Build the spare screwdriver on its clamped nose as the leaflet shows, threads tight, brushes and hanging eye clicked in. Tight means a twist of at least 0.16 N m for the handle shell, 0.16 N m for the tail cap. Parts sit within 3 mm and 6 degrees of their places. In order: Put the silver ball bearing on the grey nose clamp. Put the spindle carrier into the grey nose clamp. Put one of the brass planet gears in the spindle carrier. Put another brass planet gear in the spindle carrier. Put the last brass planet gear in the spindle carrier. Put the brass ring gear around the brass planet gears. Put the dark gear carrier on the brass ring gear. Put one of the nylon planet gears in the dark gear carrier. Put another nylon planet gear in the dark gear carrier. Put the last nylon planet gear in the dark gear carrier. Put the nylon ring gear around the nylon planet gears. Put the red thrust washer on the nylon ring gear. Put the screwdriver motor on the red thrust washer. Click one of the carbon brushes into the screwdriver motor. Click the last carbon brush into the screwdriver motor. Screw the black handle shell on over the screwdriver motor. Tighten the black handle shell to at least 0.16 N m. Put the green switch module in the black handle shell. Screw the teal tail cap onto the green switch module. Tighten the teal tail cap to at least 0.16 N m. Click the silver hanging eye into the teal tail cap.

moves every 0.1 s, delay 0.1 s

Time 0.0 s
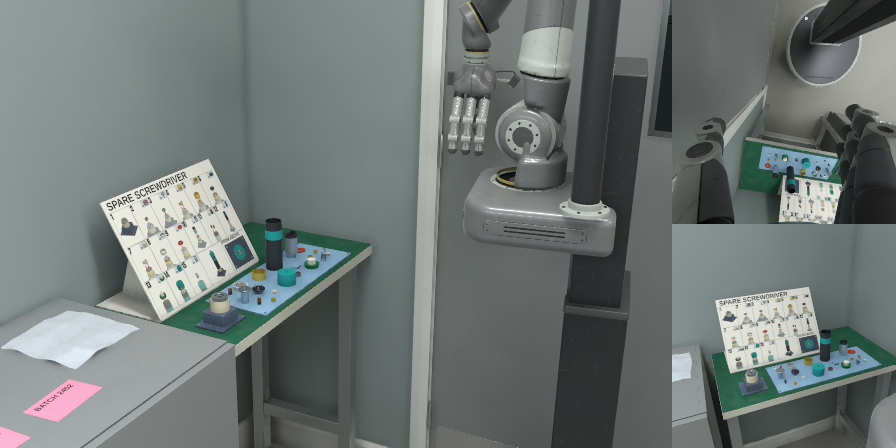C520 R583632766500600500469500405152t500408676i530590678m500590678r470590678e607511685

hold
B505500500
B518500500
B534500500
B545500500
B547500500
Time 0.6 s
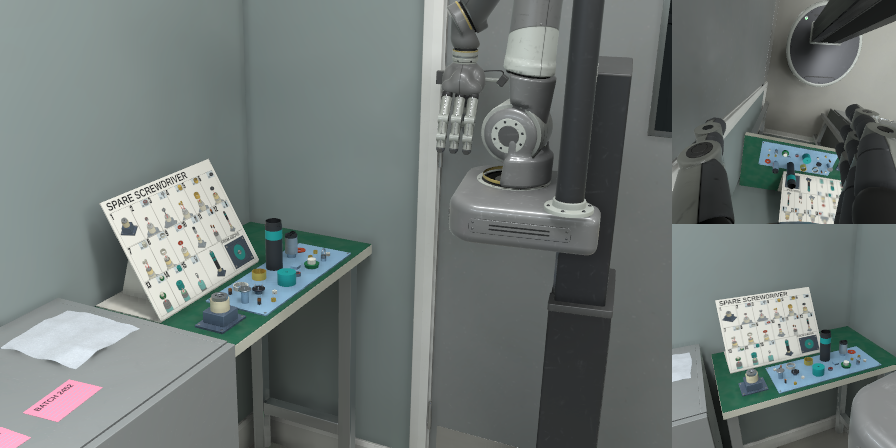C520 R574632769500600500469500405152t500408676i530590678m500590678r470590678e600511688

B541500500
B527500500
B511500500
hold
hold
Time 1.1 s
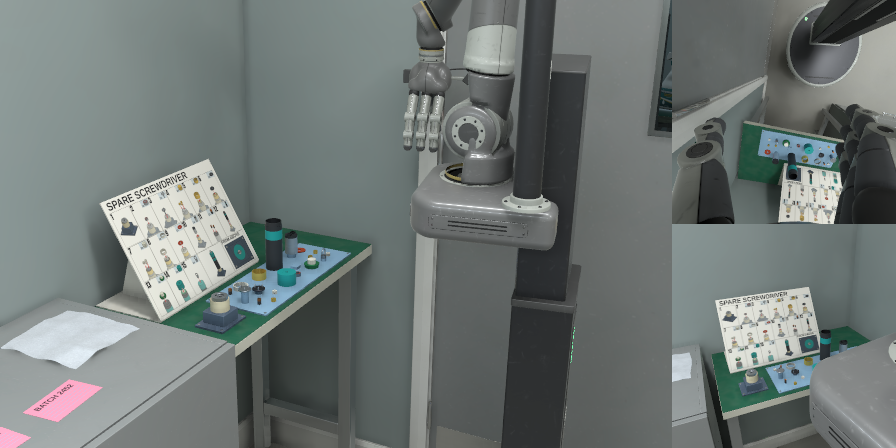C520 R559632774500600500469500405152t500408676i530590678m500590678r470590678e582511693

hold
hold
hold
hold
hold
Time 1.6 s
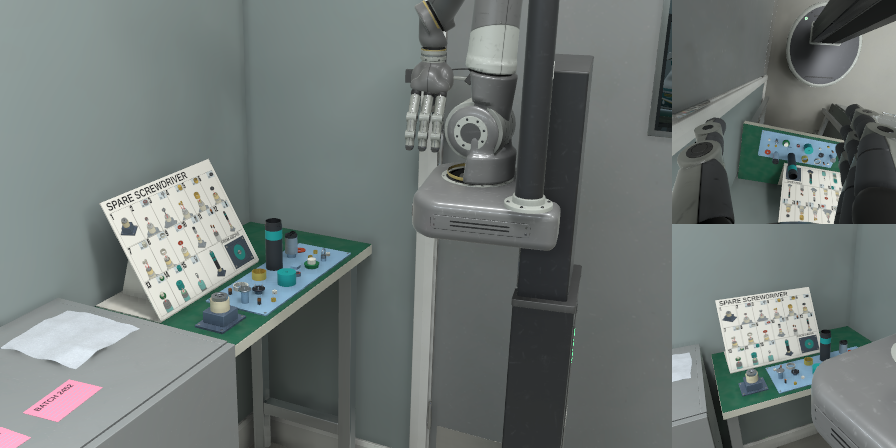C520 R559632774500600500469500405152t500408676i530590678m500590678r470590678e583511693

hold
Ri500503499r500503499
Ri500513494r500513494
Ri500520490r500520490
Ri500528483r500528483
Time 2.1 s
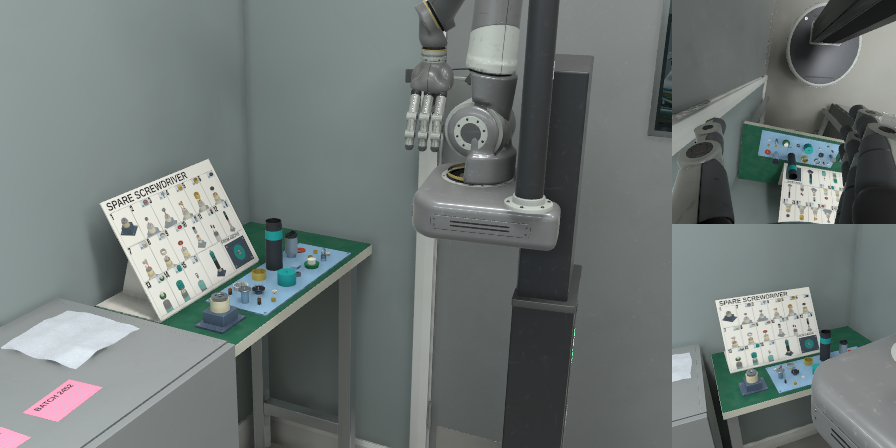C520 R559632774500600500469500405152t500408676i530598675m500590678r470598675e583511693

Ri500521485r500521485
Ri500511491r500511491
Ri500505496r500505496
hold
Rt500501500i500507494m500499500r500507494
R497502500500504500500t500509500m500491500
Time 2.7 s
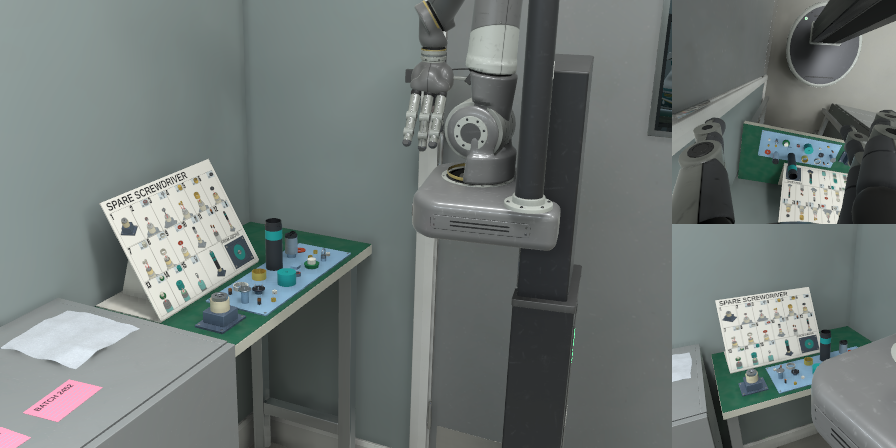C520 R559632774500600500469500405152t500407676i530619662m500590678r470619662e583511693

R493505500500511500500t500512500i500503497m500488500r500503497
R489508500500518500500t500511499m500489499
R485511501500523500500t500509499m500490499
R483512501500525500500t500507500m500489500
R483512501500527500500t500507500m500488500
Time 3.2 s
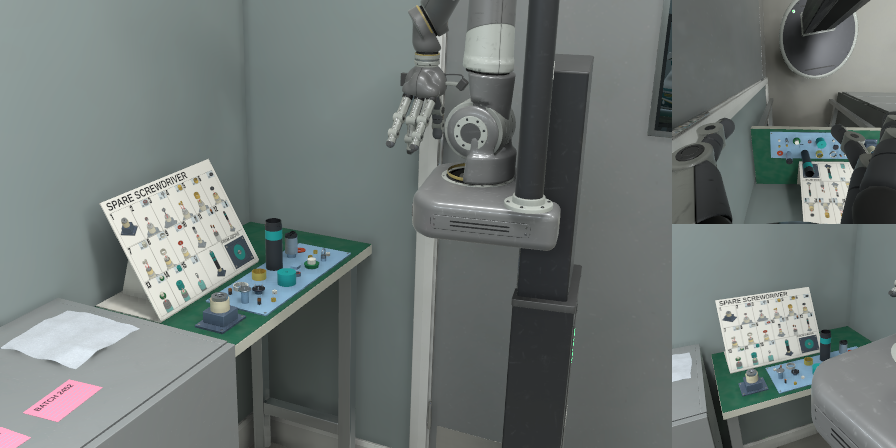C520 R555635774500600500446500416131t500421676i530624657m500575678r470624657e577510696

R483512500500528500500t500507500m500488500
R482513500501528501500t500507500m500488500
R482513500501527501500t500508500m500488500
R483512500500527500500t500508499m500488500
R482512501500528500500t500509499m500488497
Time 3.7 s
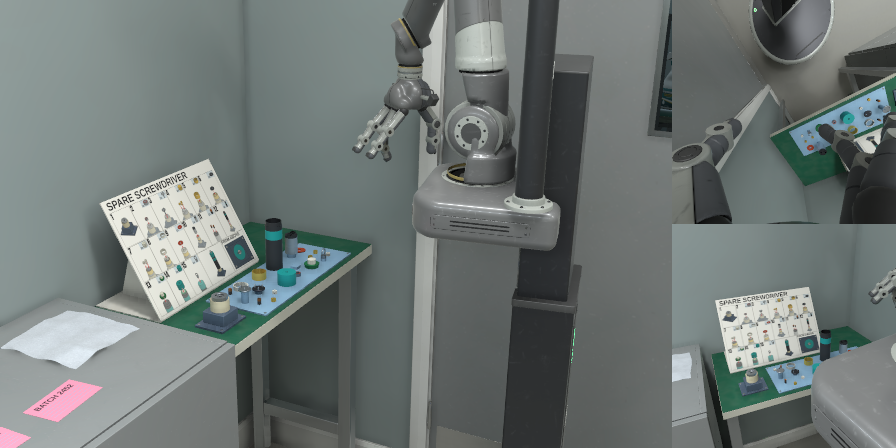C520 R545642774500600500411500455103t500431676i530625657m500557678r470625657e566511700

R482513501500528501500t500509500m500488492
R483513500500527501500t500509500m500487486
R483512500500527500500t500510500m500488485
R483512500500527500500t500510500m500489490
R482513501501528501500t500510497m500490496
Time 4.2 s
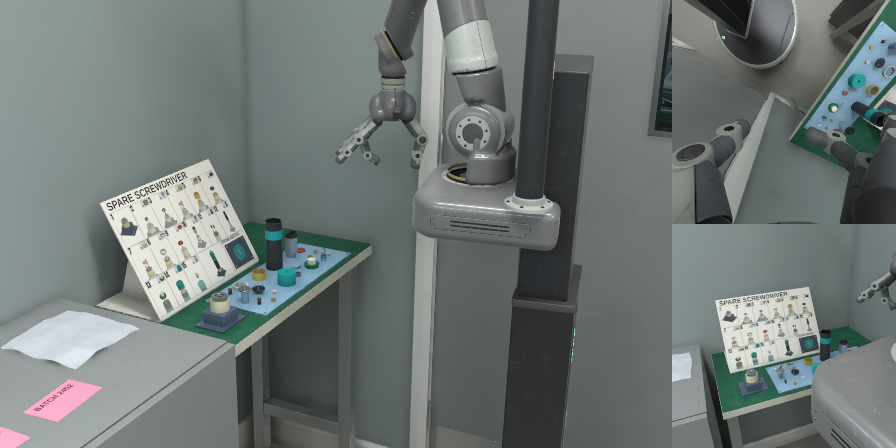C520 R535649774501600499400501507069t500443676i530625657m500536664r470625657e554514705

R482513501501528501500t500512490m500489499e475507502
R483512500500528500500t500512486m500495500
R482512500500527500500t500512485m500495500
R483513500500527501500t500511490m500497500
R483513501500528501500t500508495m500497500
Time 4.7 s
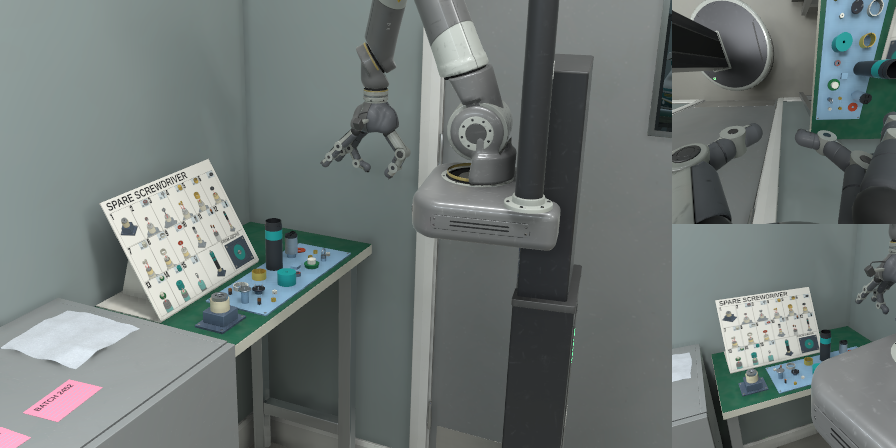C520 R526656775501600500415501553041t500460665i530625657m500524660r470625657e540518706

R483513501500528500500t500506499
R482513500501527500500t500505501
R482512500501527500500t500507501
R483512500500527501500e473515496
R483513501500528501500t500502500e473517495
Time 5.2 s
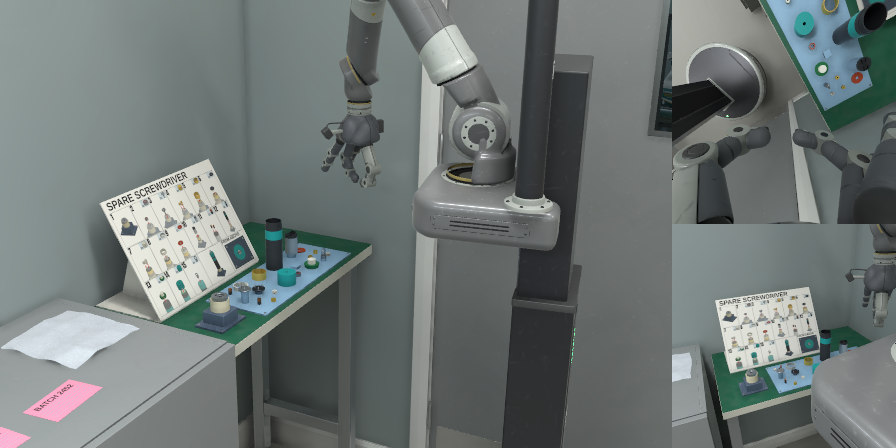C520 R515664775501600500459500591025t500472658i530625657m500521660r470625657e526525706

R482513501500528500500t500502499i500498502m500494498r500498502
R482512500500527500500t500502500i500501500m500499500r500501500
R483513500501527500500t500503499i500498502m500495498r500498502
R482513500501528501500t500501500i500500499m500503501r500500499
R482513500500528501500
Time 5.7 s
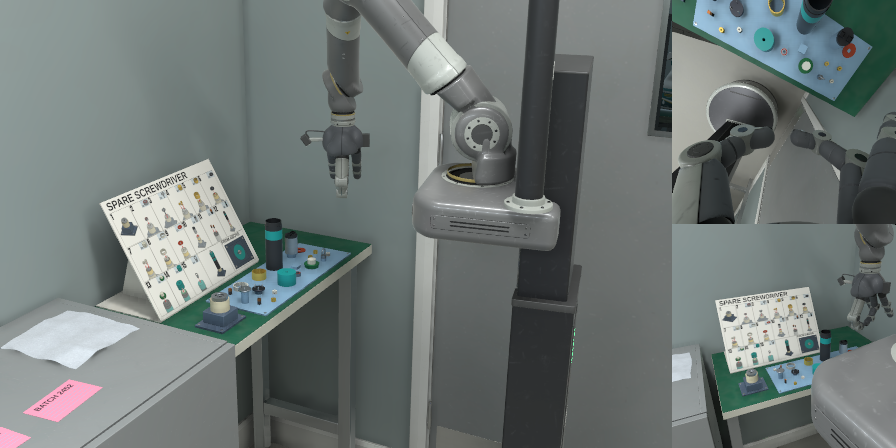C520 R506671775501600500512500599018t500477658i530625657m500518659r470625657e511535703

R483512501500527500500i500503497r500503497
R483513501500527500500i500503497r500503497
R482513501501527501500i500503497r500503497
R483513501501528500500i500503497r500503497
R482512500500528500500i500503497r500503497e479526490
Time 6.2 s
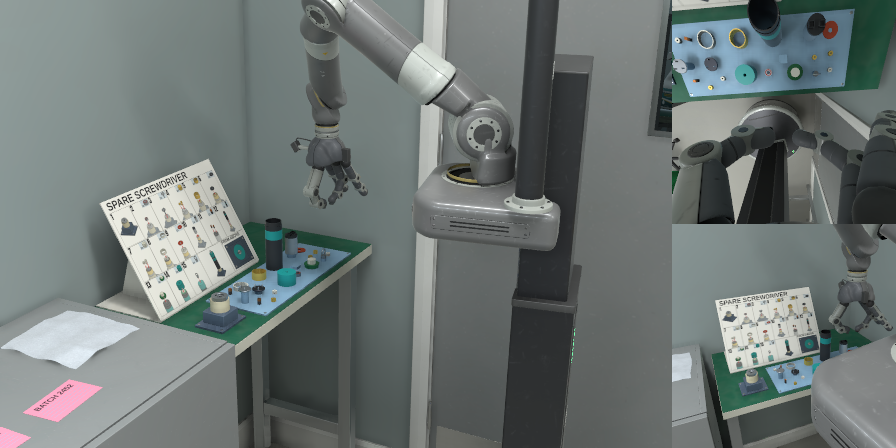C520 R497678776500600500557500582020t500477658i530620661m500520660r470620661e499547699

R482513500500527501500i500503497r500503497e481526490
R482513501500527501500i500503497r500503497
R484513501500527500500i500507494r500507494
R484512501501526500500
R485510500501523500500i500508493r500508493
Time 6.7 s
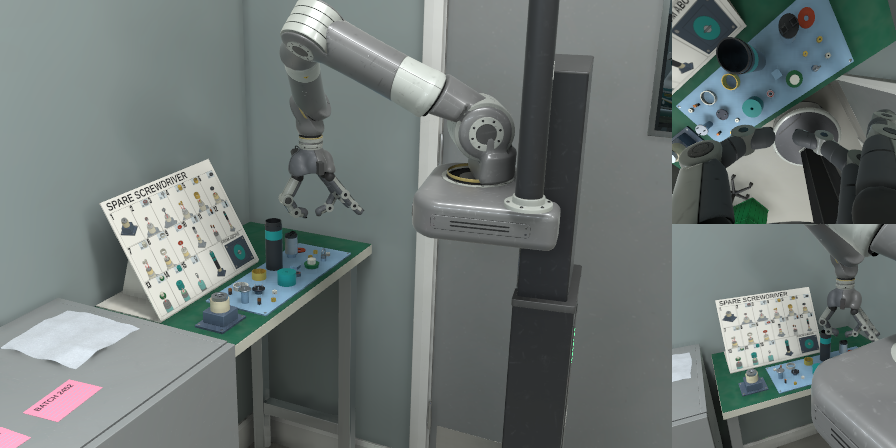C520 R487685776500600500591500541020t500477658i530617663m500521660r470617663e489561694

R489508500500518501500i500503497r500503497
R493505501500511501500
R497502500500505500500
R499501499500502500500
R500500500
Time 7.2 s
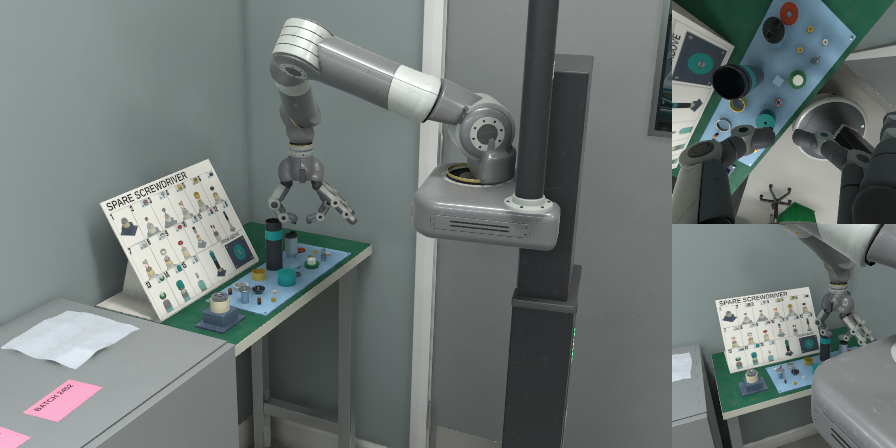C520 R481689776500600500600500508020t500477658i530625657m500521660r470625657e485569691

hold
hold
hold
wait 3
R499508500
R498518500
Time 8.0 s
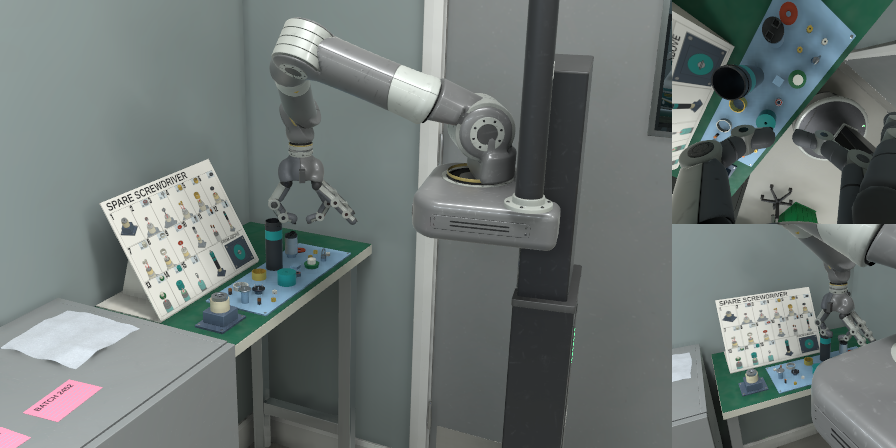C520 R481689776500600500600500508020t500477658i530625657m500521660r470625657e485569692

R497530499
R495539499
R496544500
R495543499e491533505
R497532499e494524502
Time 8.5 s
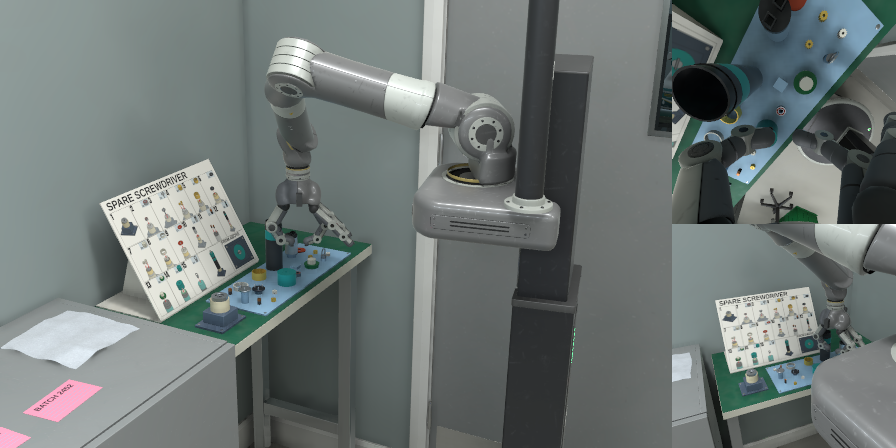C520 R479707776500600499600500508020t500477658i530625657m500521660r470625657e481580695

R498520499e497514502
R499509500
R500504500
hold
hold
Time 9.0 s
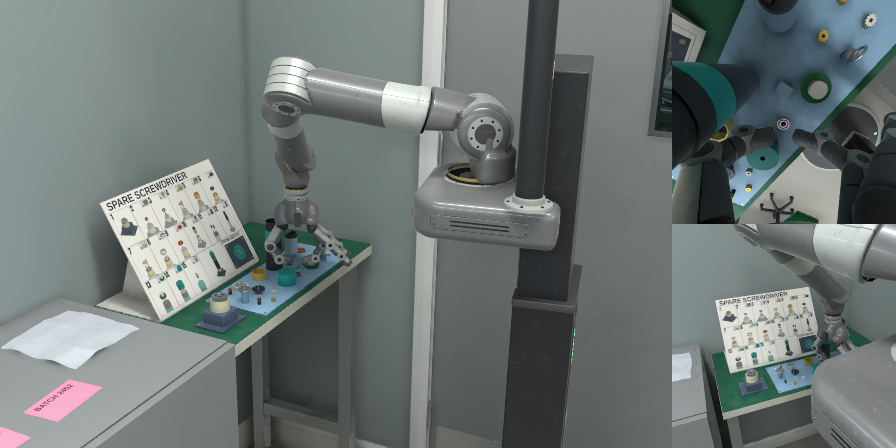C520 R478717776500600500600500508020t500477658i530625657m500521660r470625657e479589697

R500500500
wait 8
R500507500
R500514500
R500515500
R500512500
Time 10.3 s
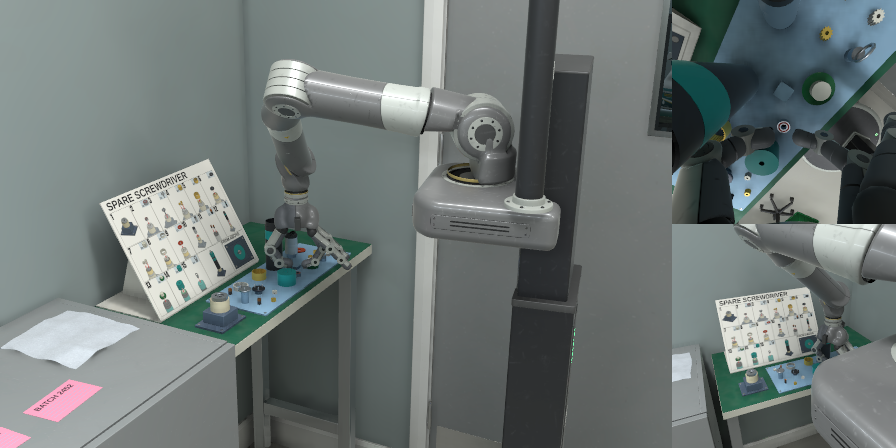C520 R478720775500600500600500508020t500477658i530625657m500521660r470625657e479591697

R500507501
hold
R501500500
Rt500504500m500496500
Rt500505500m500495500
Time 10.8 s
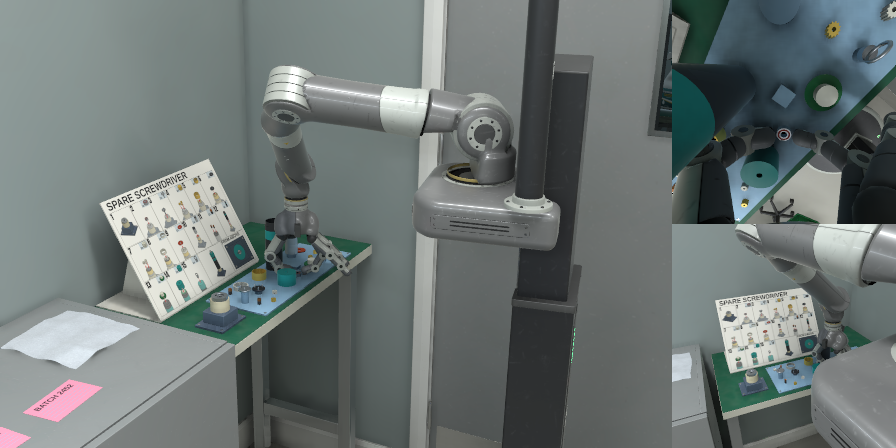C520 R478724776500600500600500508020t500477658i530625657m500521660r470625657e479593698

Rm500495500
Rt500504500m500495500
Rt500499500m500499499
Rt500501499i500497503m500495497r500497503
Rt500501498i500494505r500494505
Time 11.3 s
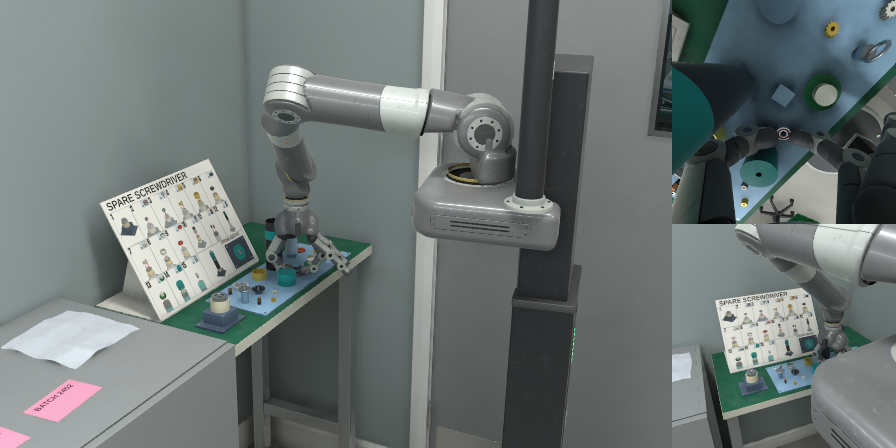C520 R478724776500600500600500508012t500481658i530625657m500516661r470625657e479593698

Rt500503498m500495498
Ri500496503r500496503
Rt500504498i500495504m500494498r500495504
Rt500505498i500494504r500494504
Ri500494504m500493497r500494504
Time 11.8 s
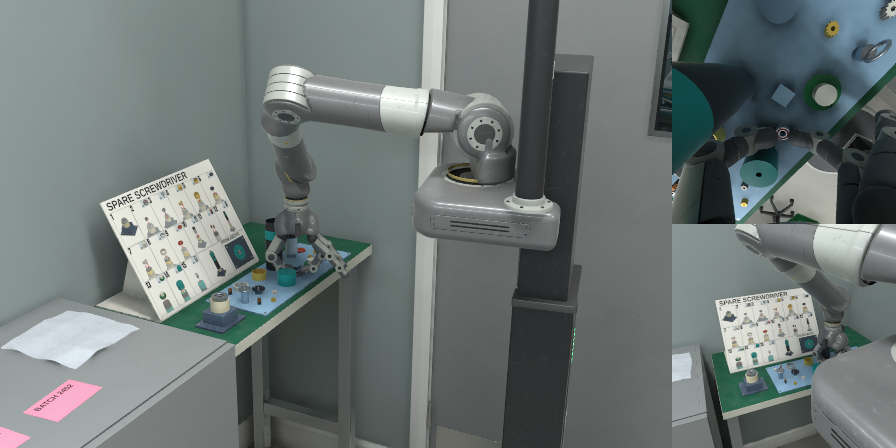C520 R478724776500600500600500508012t500480658i530617663m500515660r470617663e479593698

R500499500t500506497i500495503m500492496r500495503
R500497500i500496503m500491496r500496503
R500491500
R499484499t500507496i500496503m500489495r500497502
R496472495t500508496m500489495r500496502
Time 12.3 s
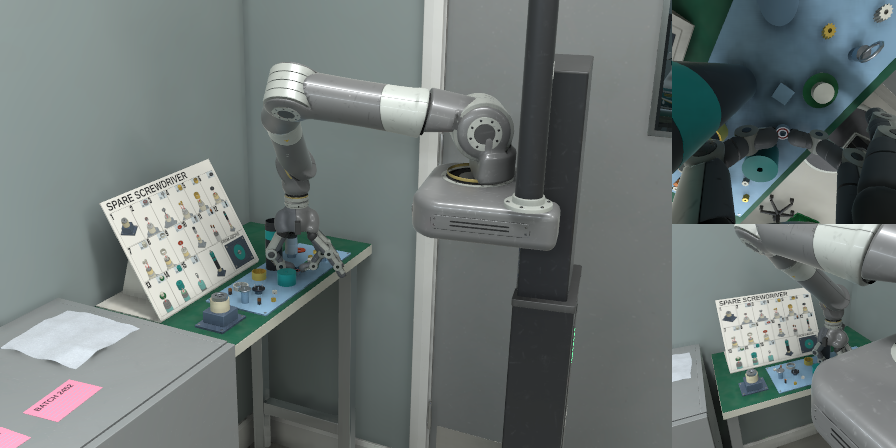C520 R478721775500600500600500508011t500481658i530610668m500515660r470610668e479592698

R492464488t500509496i500496502m500488494r500496502
R482469472e504479466
R474480458t500510495i500497502m500486493r500497502e503488456
R469489451t500510494i500497502m500485492r500497502
R469492451t500511494i500496502m500484491r500496502
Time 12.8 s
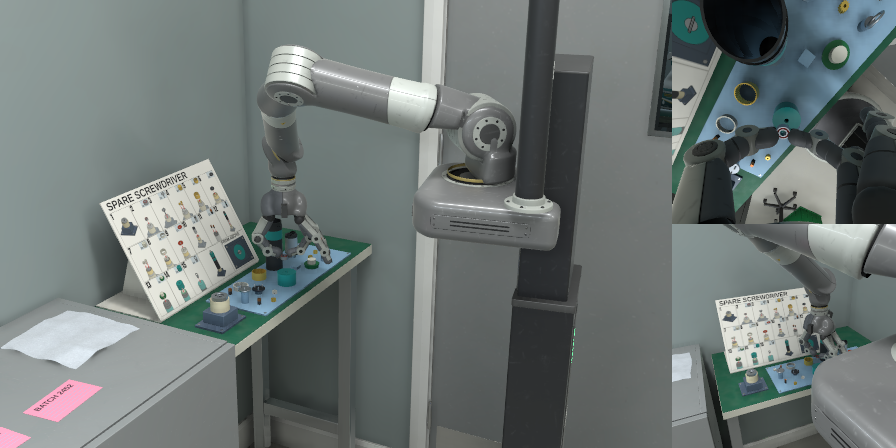C520 R468706761500600500600500508011t500481658i530605671m500515661r470605671e481581684

R469494451i500496502m500483490r500496502
R468494450
R468494450t500512493i500497502m500481489r500497502e510501461
R469493451i500496502r500496502
R469493451
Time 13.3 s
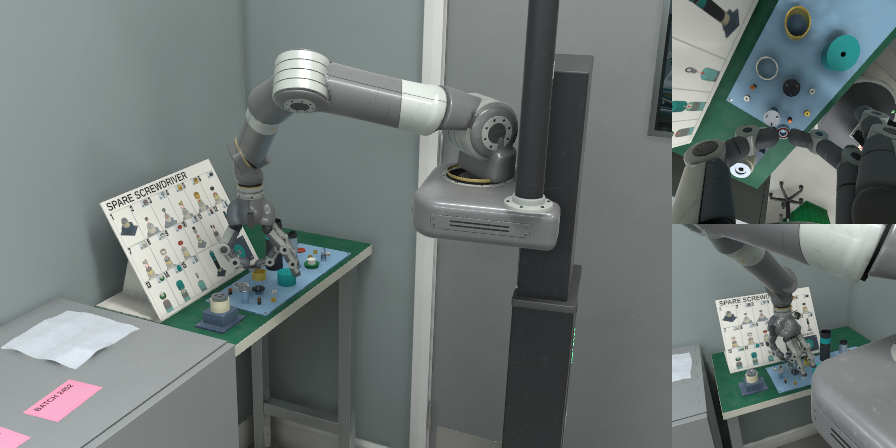C520 R451703734500600500600500508010t500481658i530600674m500515661r470600674e486579661

R469494452t500513492i500496501m500480488r500496502
R472501457
R477508464
R486513478
R495514493
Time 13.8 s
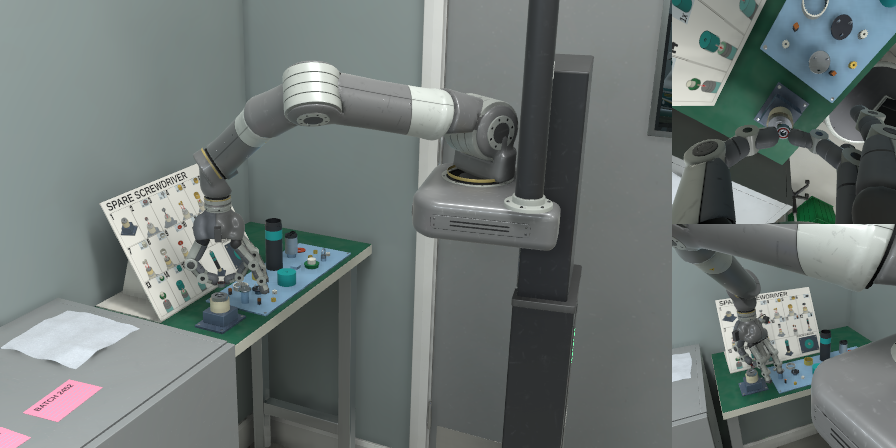C520 R437703710500600500600500508010t500481658i530595676m500515661r470595676e491582646

R499510500e498509499
R501505501
hold
hold
hold
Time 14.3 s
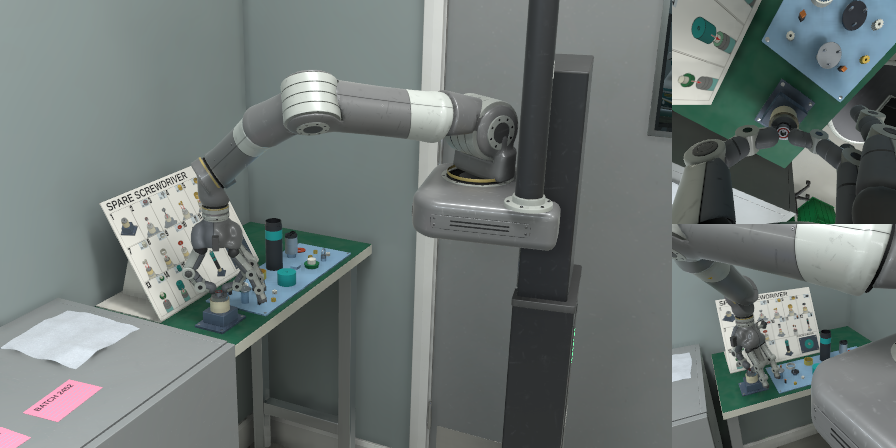C520 R436707710500600500600500508010t500481658i530595675m500515661r470595676e490586645

hold
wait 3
R500501499499500500500
R501501499498500499500
R501502500
R500503500
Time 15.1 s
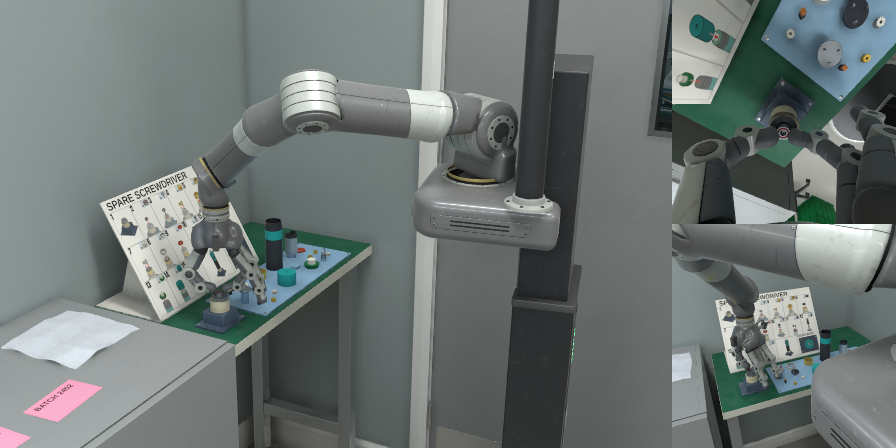C520 R436707710500600499600500508010t500481658i530595675m500515661r470595676e490586646

R500503500
R500504500
hold
R500503499
hold
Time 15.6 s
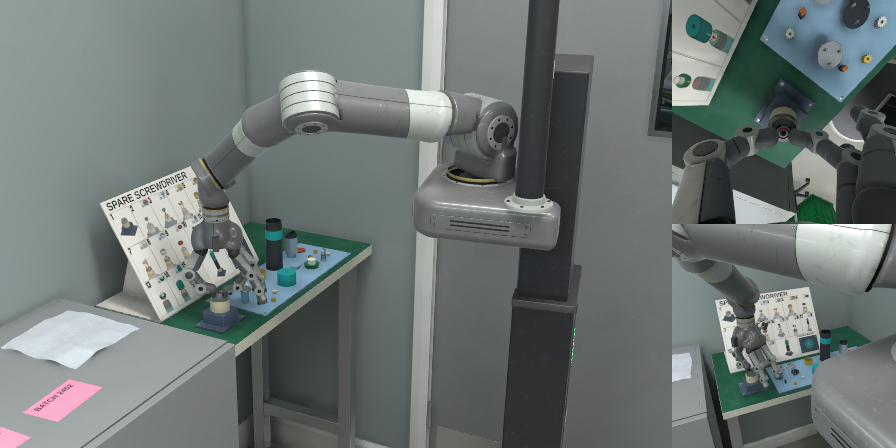C520 R436708710501600498600499508011t500481658i530595675m500515661r470595676e489586647

hold
R500500499
R500498499
R500497499
R500497500
hold
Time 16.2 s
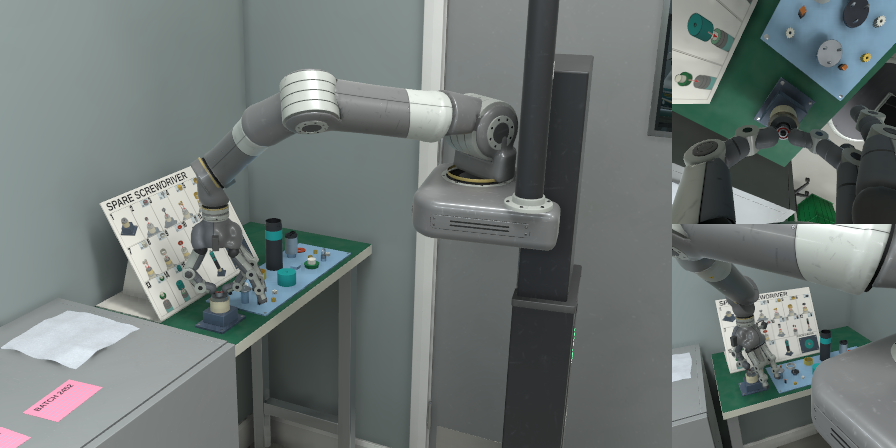C520 R436707709501600498600499508010t500481658i530595675m500515661r470595676e490586646

hold
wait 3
R500501501499500500500
hold
R500502501499500499500
R500502500i500499501m500481489r500499500
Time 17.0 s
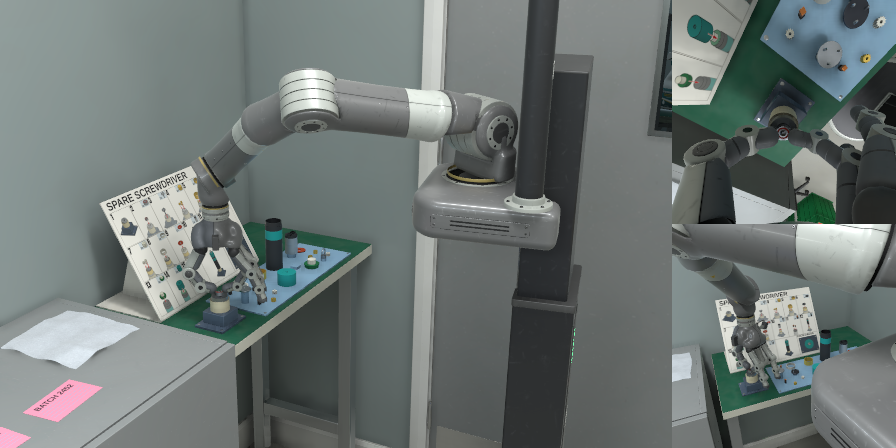C520 R436707710501600497600499508010t500481658i530595675m500515661r470595676e489586647

R500503500
R500503500
R500503500
hold
hold
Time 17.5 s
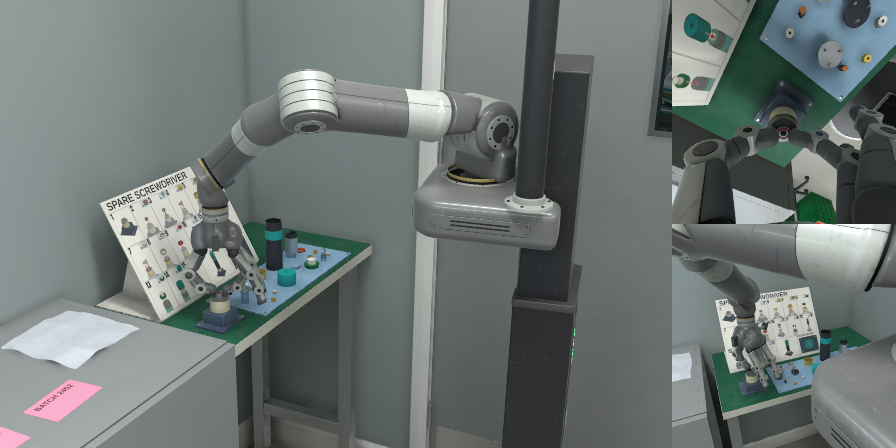C520 R436708710502600497600499508011t500482658i530594676m500515661r470594676e489586648

R501500500
R501497500
R500497500
R500497500
hold
hold
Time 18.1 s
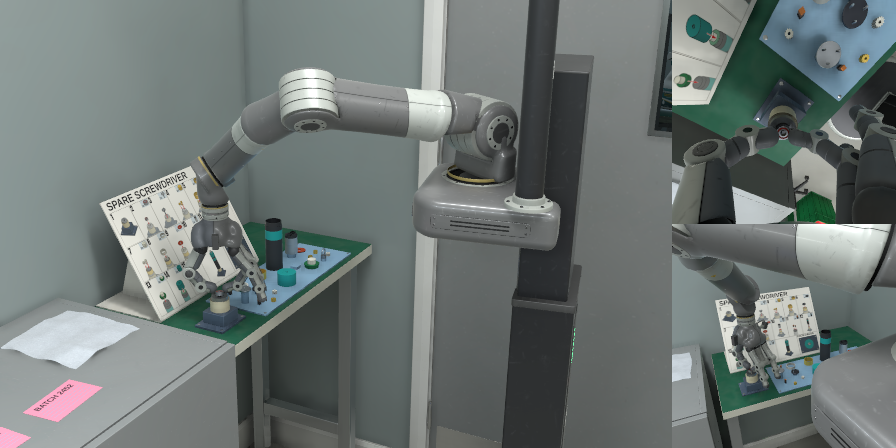C520 R436707710502600497600498508010t500482658i530594676m500515661r470594676e489585648

hold
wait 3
R500500499505500500500
R500500499510500501500
R500500498512500501500
R501500499512500500500
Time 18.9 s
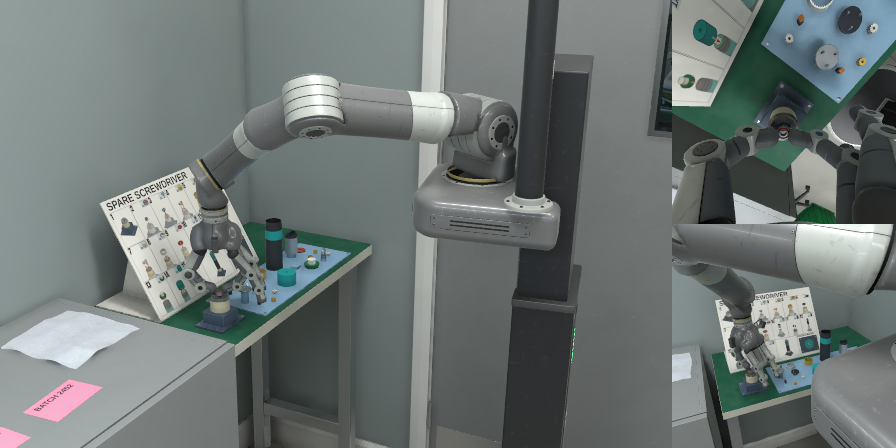C520 R436707710501600504600499508010t500482658i530594676m500515661r470594676e491587643

R500501500508500500500
R500502500
R500503500
R500503500
R500502500
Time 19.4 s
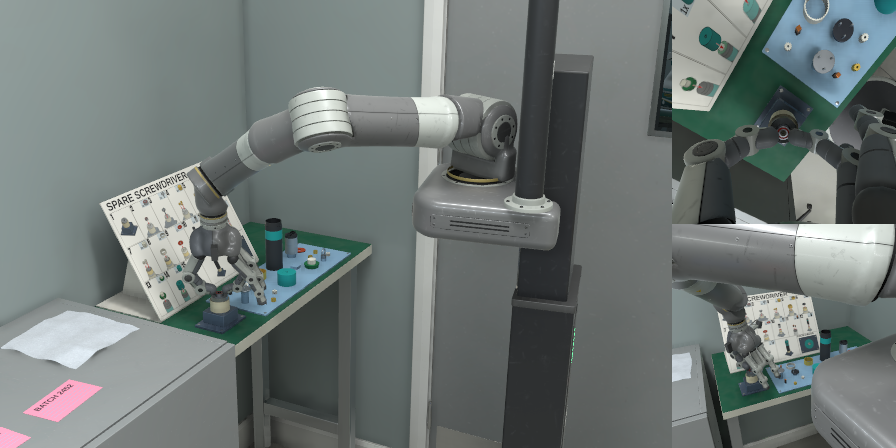C520 R436708710501599515600498507010t500482658i530594676m500515661r470594676e495592636

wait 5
R500503500t500517488i500501500m500474484r500501500
R500504500t500518488m500473483
R500507500
R500510500r500499500
R500512500
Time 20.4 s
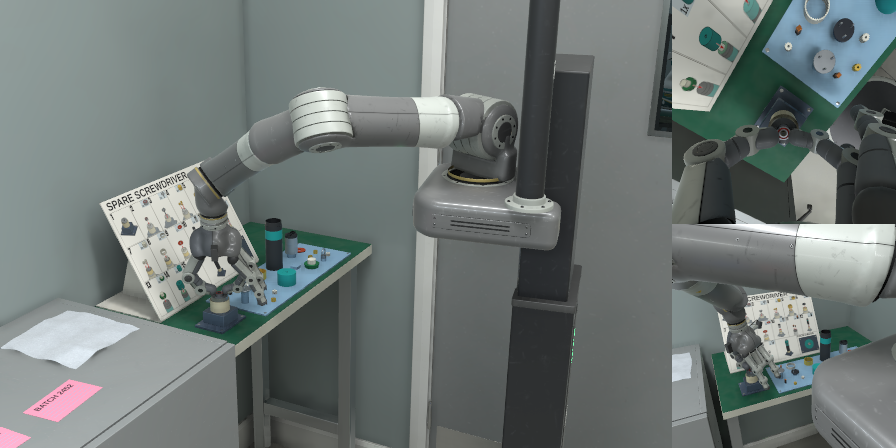C520 R436708710500599516600498507011t500482658i530595676m500516660r470595676e494592636

R501514500t500517489i500499500m500471481
R501514500
R501515500
hold
hold
